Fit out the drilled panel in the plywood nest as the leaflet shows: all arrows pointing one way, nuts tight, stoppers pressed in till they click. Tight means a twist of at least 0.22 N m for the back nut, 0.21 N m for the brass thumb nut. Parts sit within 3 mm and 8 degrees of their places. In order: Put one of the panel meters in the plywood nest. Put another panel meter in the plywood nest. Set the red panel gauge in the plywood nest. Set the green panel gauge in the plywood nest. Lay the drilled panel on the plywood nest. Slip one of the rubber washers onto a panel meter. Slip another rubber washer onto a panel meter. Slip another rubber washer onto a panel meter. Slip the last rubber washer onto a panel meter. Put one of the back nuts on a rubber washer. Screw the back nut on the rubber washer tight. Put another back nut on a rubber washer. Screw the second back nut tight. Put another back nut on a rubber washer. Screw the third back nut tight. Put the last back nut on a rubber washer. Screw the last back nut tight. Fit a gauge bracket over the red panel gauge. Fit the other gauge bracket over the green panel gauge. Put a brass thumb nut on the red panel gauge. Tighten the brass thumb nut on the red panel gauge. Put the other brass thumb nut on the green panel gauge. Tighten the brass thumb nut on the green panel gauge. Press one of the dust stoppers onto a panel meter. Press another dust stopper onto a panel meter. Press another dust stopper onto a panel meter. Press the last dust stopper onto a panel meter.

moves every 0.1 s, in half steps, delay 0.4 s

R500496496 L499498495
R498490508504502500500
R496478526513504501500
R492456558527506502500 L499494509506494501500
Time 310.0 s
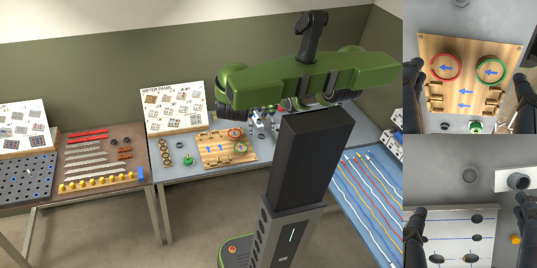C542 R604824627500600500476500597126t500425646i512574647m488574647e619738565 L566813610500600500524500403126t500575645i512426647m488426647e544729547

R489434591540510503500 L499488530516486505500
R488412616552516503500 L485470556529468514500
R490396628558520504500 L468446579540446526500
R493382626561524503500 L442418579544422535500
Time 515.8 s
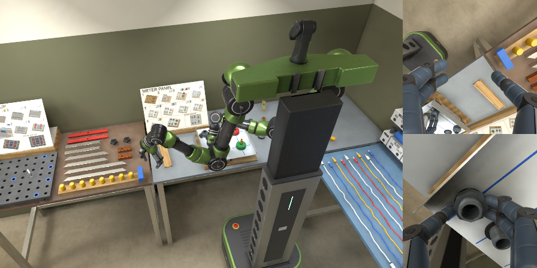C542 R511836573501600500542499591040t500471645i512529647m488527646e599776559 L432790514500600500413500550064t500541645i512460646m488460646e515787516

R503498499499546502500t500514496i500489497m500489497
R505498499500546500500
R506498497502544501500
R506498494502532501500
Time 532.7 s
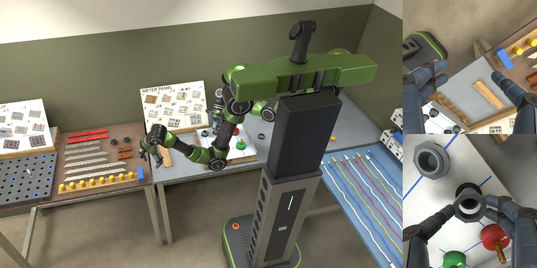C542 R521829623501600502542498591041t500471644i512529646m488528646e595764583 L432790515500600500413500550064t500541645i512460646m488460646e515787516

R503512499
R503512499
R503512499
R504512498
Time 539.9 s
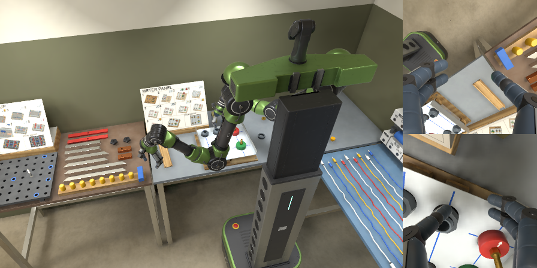C542 R527833636499600500576500565050t500467645i512534646m488535647e601766586 L431790515500600500413500550064t500541645i512460646m488460646e515787516

R499502451t500495501
R484502451t500492501
R471502458t500489502
R459502467t500487502
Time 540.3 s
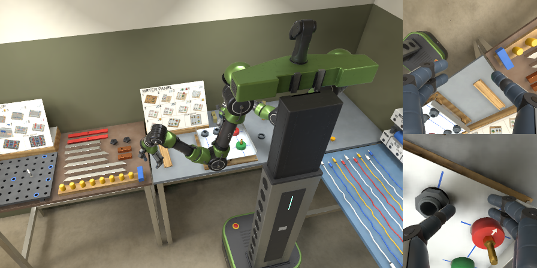C542 R533833631500600500575500566047t500470644i512534646m488535647e607772581 L432790514500600500413500550064t500541645i512460646m488460646e515787516

R449502484t500485502
R445502503t500487501
R451502516
R462500529
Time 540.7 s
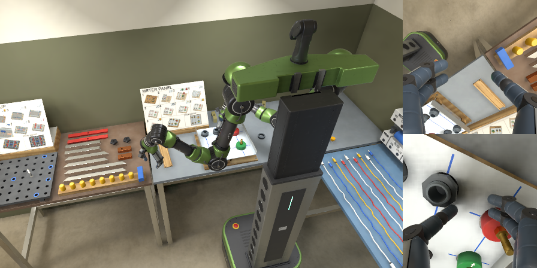C542 R532833624500600500575500566045t500472644i512534646m488535647e608775577 L432790515500600500413500550064t500541645i512460646m488460646e515787516

R475498539t500501500
R489496542t500505500
R504496544t500507500
R516498544t500508500
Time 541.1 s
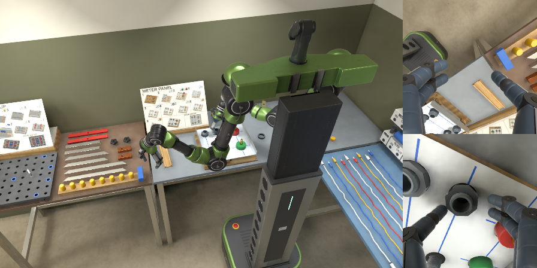C542 R523834624500600500575500566060t500457646i512534646m488535647e603772579 L431790515500600500413500550064t500541645i512460646m488460646e514787516

R531500539t500508500
R544502528t500509499
R552502514t500508499
R558502497t500507499
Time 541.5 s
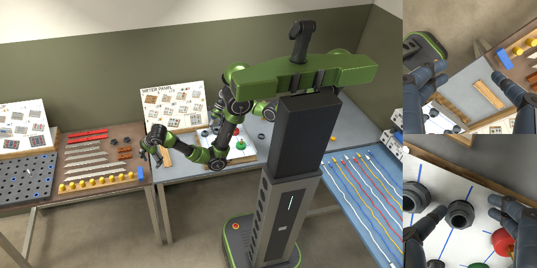C542 R521833631500600500575500566059t500458646i512534646m488535647e598766584 L432790514500600500413500550064t500541645i512460646m488460646e515787516

R554502479
R546500465
R534500455t500498501
R519502451t500496501
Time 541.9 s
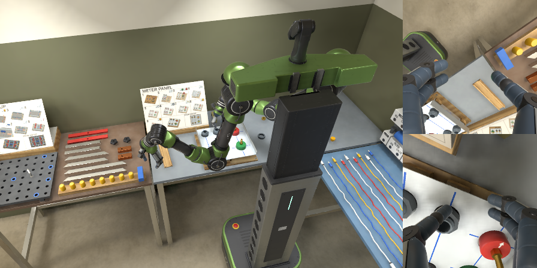C542 R526833636499600500576500565051t500466645i512534646m488535647e600766587 L431790515500600500413500550064t500541645i512460646m488460646e515787516

R504502449t500494501
R489502452t500493501
R475502455t500490501
R461502463t500488502
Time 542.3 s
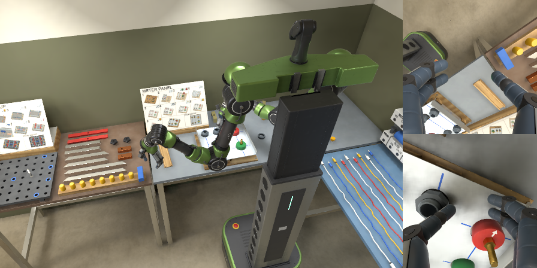C542 R533833631500600500576500566047t500470645i512534646m488535647e607772582 L432790514500600500413500550064t500541645i512460646m488460646e515787516

R449502480t500485502
R444502500t500486501
R450502515
R460502525
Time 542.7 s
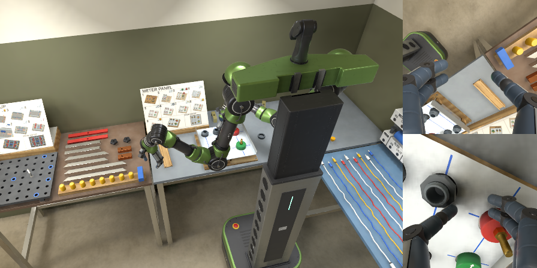C542 R532834624500600500575500566045t500472644i512534646m488535647e608775577 L432790515500600500413500550064t500541645i512460646m488460646e515787516

R473498526t500501500
R487496518t500504500
Rt500506500
Rt500506500
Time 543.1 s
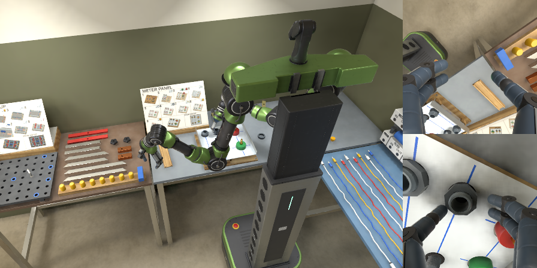C542 R523834623500600500575500566060t500457646i512534646m488535647e603772579 L431790514500600500413500550064t500541645i512460646m488460646e514787516

Rt500506500
Rt500506500
R503500502
R504498514t500505500
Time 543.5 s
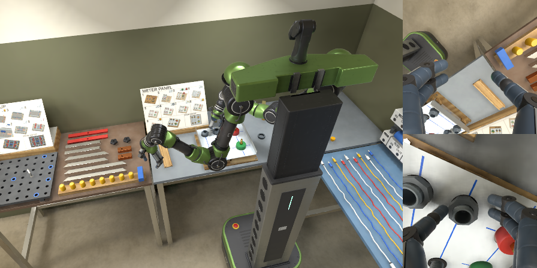C542 R521834627500600500575500566057t500460646i512534646m488535647e599768582 L432790515500600500413500550064t500541645i512460646m488460646e515787516

R504498528t500505499
R513498538t500506499
R522500541
R535502535t500506499
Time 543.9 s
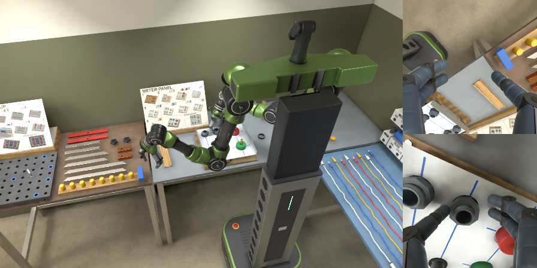C542 R520834627500600500575500566055t500462646i512534646m488535647e599768582 L432790514500600500413500550064t500541645i512460646m488460646e515787516

R543502525
R551502511
R552502498
R543502490t500502500
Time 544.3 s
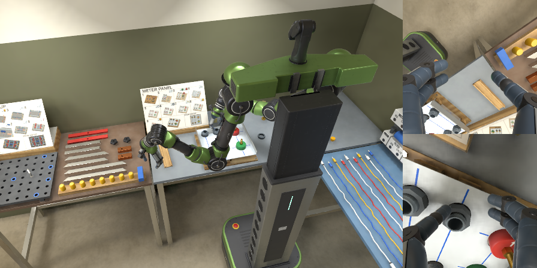C542 R522834632500600500575500566053t500464645i512534646m488535647e598765585 L432790515500600500413500550064t500541645i512460646m488460646e515787516

Rt500499501
R511500493t500497501
Rt500496501
Rt500495501
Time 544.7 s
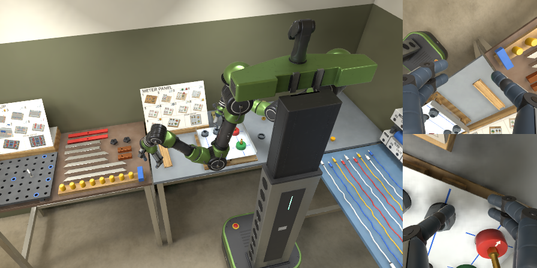C542 R528834636499600500576500565048t500469644i512534646m488535647e602768586 L432790515500600500413500550064t500541645i512460646m488460646e515787516

Rt500493501
R502492497t500492501
R503474495t500492501
R480468470500480500500t500491501
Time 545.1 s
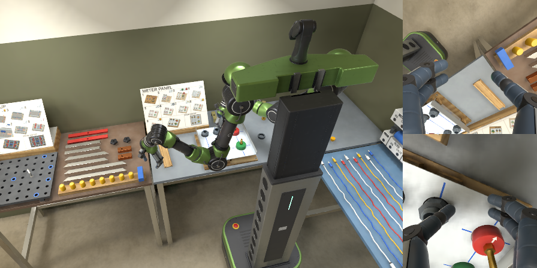C542 R530834635500600500575500566047t500470645i512534646m488535647e604769585 L432790515500600500413500550064t500541645i512460646m488460646e515787516

R442474424500446500500
R427484411500412500500t500499500
R441496423498390499500
R470504459500402500500t500501500
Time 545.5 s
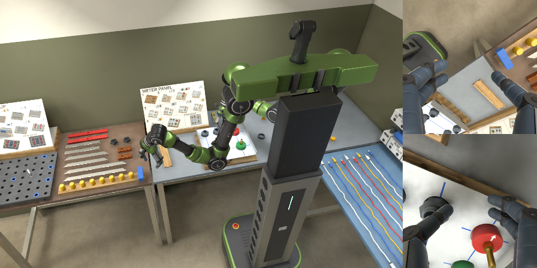C542 R530832635500600500575500566053t500464646i512534646m488535647e604769584 L432790515500600500413500550064t500541645i512460646m488460646e515787516

R493518484498436499500
R503530495497468501500
R505536499
R504530498
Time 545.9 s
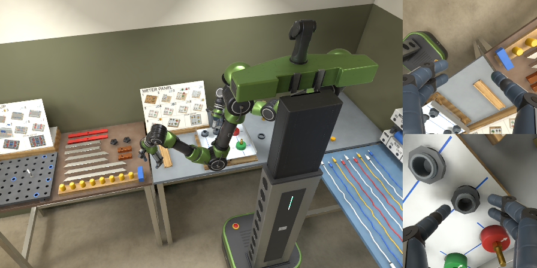C542 R521830623500600501539499592055t500463646i512534646m488535647e595764584 L431790514500600500413500550064t500541645i512460646m488460646e515787516

hold
hold
hold
hold
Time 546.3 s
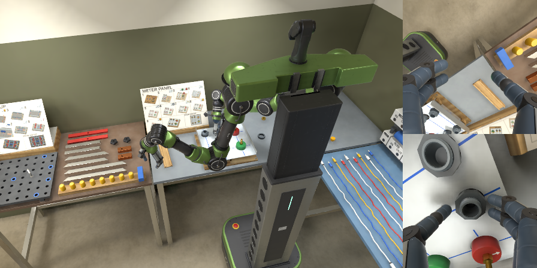C542 R520835623500600500519500598053t500464646i512534646m488535647e589757587 L432790515500600500413500550064t500541645i512460646m488460646e515787516

hold
hold
R503498499
R503498499t500505500i500496501m500495500
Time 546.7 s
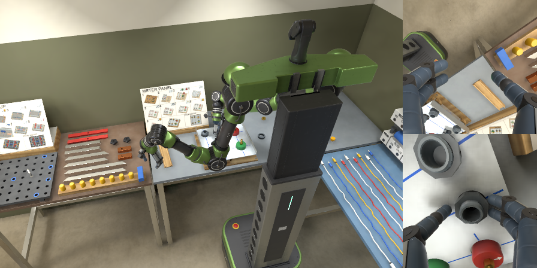C542 R520836622500600500519500598053t500464646i512534646m488535647e588756588 L432790515500600500413500550064t500541645i512460646m488460646e515787516

hold
R504496500503500499500t500505500i500495500m500495500
Rt500502500i500499500m500499500
R504498498502508501500t500509498i500494499m500494499
R504498498500520500500t500518495i500487497m500487497
R503498499500532500500t500524491i500481495m500481495
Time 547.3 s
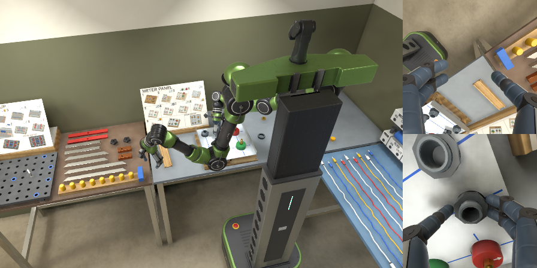C542 R520836623500600500519500598046t500468646i512531647m488531647e588756588 L432790515500600500413500550064t500541645i512460646m488460646e515787516

R503498499500540500500t500521492i500484495m500483495
R503496499500542500500t500520494i500484496
R503496499499544502500t500518495i500485496m500484496
R503496499499544502500
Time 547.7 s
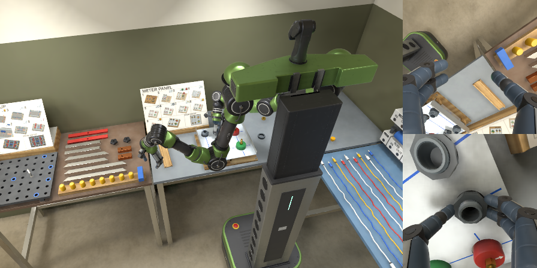C542 R520836623500600501524499597041t500471645i512529646m488529646e589757587 L432790515500600500413500550064t500541645i512460646m488460646e515787516

R503496499499544502500t500518495i500486497m500485497
R504496498502542501500t500517495i500487497
R504496498502542501500
R504496498502542501500m500486497
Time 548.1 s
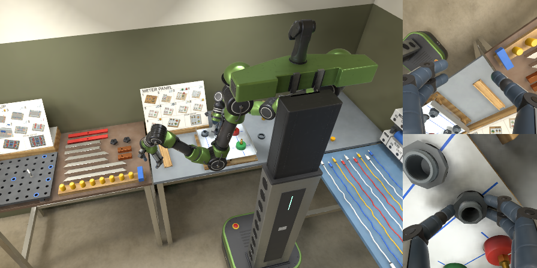C542 R520836623501600500546499589040t500471645i512528646m488529646e593762585 L432790515500600500413500550064t500541645i512460646m488460646e515787516

R503496499499544502500t500516496i500488497m500487497
R503496499499544502500
R503496499499544502500t500515496
R503498499502542501500i500489497
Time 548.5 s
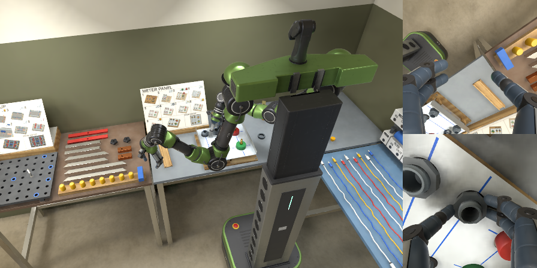C542 R520836623501600501565499576040t500471645i512528646m488529647e597767582 L432790515500600500413500550064t500541645i512460646m488460646e515787516

R501498498502542501500m500488497
R501496498502542501500
R501496498499544502500
R503496499499538502500
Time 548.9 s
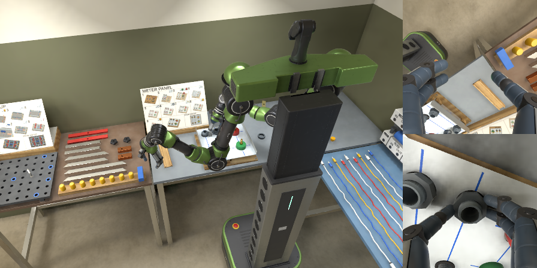C542 R520836623500600500581500558040t500471645i512528646m488529647e601770579 L432790515500600500413500550064t500541645i512460646m488460646e515787516

R501496498499530502500
R501496498502522501500
R501496498502518501500
R501496498502516501500
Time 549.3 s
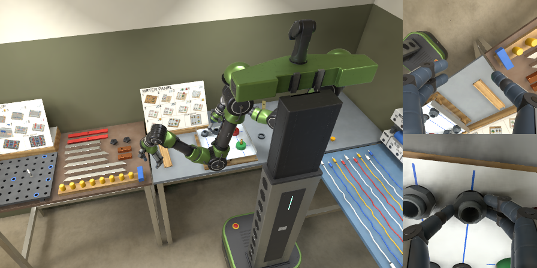C542 R520836623500600500593499537040t500471645i512528646m488529647e604773576 L432790515500600500413500550064t500541645i512460646m488460646e515787516

R501496498500514500500
R501496498500518500500
R501496498500528500500
R503496499502536501500
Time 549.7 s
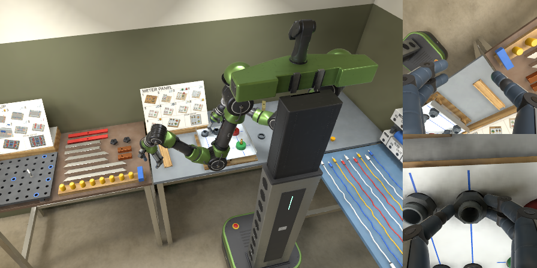C542 R520836623500600500596500526040t500471645i512528646m488529647e605775574 L432790515500600500413500550064t500541645i512460646m488460646e515787516

R503496499501542503500
R503496499501538503500
R501496498501530503500
R501496498502522501500
